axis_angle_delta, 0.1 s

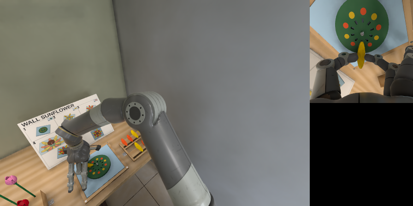R 439 481 48, -2 8 -100, -100 -2 2, 16, tips 0 -21 158, 30 122 159, 0 18 161, -30 122 160. Base. Camera 26 146 751, 80 -10 -60, -13 -99 0

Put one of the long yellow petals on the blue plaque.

position: 0.0 0.0 -0.1; rotation: -0.93 -0.31 0.19 0.2; gripper: 1.2; thumb: 0.0 0.1 -0.1; index: 0.0 0.0 0.0; middle: 0.0 -0.2 -0.1; ring: 0.0 0.1 -0.1
base: 0.0 0.0 0.0
